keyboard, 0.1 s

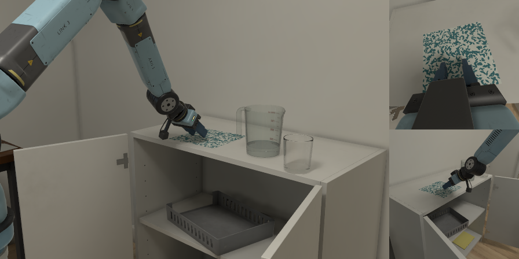R 9 374 1477, 49 64 59, 77 0 -64, 39. Camera 1205, 0 24 97, 100 1 0

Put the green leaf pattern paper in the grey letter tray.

> f1 z40
